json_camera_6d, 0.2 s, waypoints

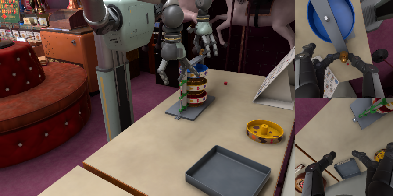R 101 -74 926, 5 90 43, 91 -22 35, 41, tips 0 -30 145, 23 102 129, 0 29 147, -23 98 133. L 277 -240 1210, 6 91 42, -48 -34 81, 18, tips 0 19 144, 23 -78 145, 0 -16 146, -23 -77 145. Base. Camera 1385, -6 -90 -43
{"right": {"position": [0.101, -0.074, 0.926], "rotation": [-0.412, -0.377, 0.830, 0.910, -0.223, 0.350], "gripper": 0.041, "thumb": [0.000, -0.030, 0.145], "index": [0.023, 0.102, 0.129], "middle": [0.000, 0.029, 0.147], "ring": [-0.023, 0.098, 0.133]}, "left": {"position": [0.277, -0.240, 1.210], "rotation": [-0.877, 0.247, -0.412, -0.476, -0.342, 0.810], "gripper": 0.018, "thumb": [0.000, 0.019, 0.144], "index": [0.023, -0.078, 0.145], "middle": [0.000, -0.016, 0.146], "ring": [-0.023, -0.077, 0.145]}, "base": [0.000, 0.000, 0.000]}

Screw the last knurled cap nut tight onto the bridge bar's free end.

{"right": {"position": [0.101, -0.074, 0.926], "rotation": [-0.412, -0.376, 0.830, 0.910, -0.223, 0.351], "gripper": 0.041, "thumb": [0.000, -0.030, 0.144], "index": [0.023, 0.102, 0.129], "middle": [0.000, 0.029, 0.146], "ring": [-0.023, 0.102, 0.129]}, "left": {"position": [0.277, -0.240, 1.210], "rotation": [-0.991, 0.107, -0.081, -0.118, -0.410, 0.904], "gripper": 0.003, "thumb": [0.000, 0.001, 0.137], "index": [0.023, -0.078, 0.145], "middle": [0.000, 0.011, 0.133], "ring": [-0.023, -0.078, 0.145]}, "base": [0.000, 0.000, 0.000]}
